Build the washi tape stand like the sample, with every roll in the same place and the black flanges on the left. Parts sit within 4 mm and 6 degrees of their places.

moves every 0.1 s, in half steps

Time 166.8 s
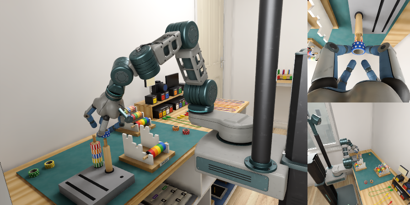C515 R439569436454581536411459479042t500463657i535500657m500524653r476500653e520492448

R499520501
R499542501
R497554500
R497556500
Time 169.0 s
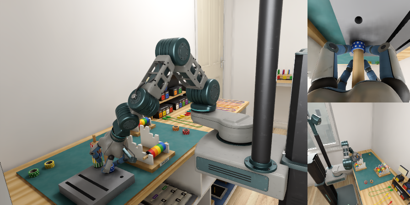C515 R439606436454581536411459479044t500461657i536500657m500524653r476500653e511505439

Rt500495500i506500500m500512502r488500502
Rt500494500i506500500m500514503r486500503
Rt500497500i504500500m500512503r488500503
Rt500501500i501500500m500508502r492500502
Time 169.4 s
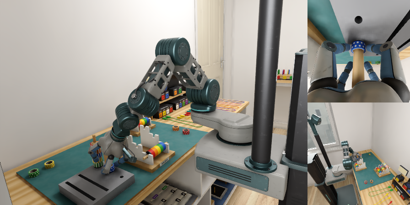C515 R439606436454581536411459479063t500455657i543500658m500537656r463500656e511505439

R500490500m500505501r495500501
R500474500m500503501r497500501
R500448500
R500420500
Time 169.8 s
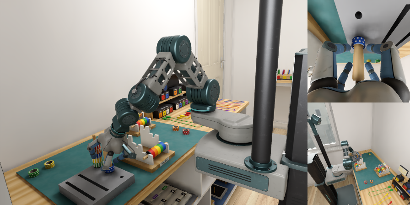C515 R439600436454581536411458479066t500457657i543500658m500542657r458500657e513503441

R500400500m500501500r499500500
R500392500
R500396503500502500500
R501408501500506500500
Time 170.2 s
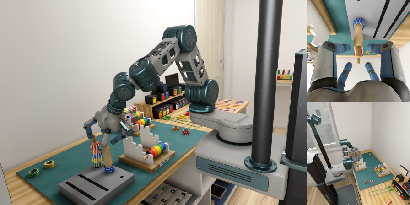C515 R439579437454581536411458479066t500457657i543500658m500543657r457500657e519494447

R511432512503514500500
R526462527503522500500
R544486546503528500500
R561498566506534500500
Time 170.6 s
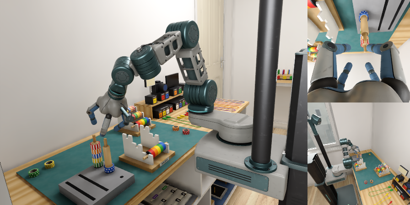C515 R444569442459581542409459491067t500457657i543500658m500543657r457500657e521492449

R569504575506538500500
R573508577504540499500
R573512579504540499500
R573514579504538499500e523502525
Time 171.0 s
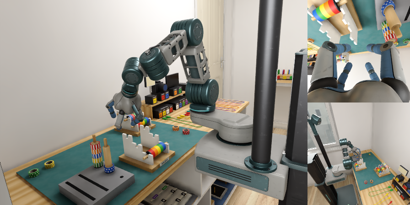C515 R460570459472579554410458515067t500457657i543500658m500543657r457500657e526490454

R572516578504538499500
R573518577504540499500
R570522574504540499500
R569526575504540499500
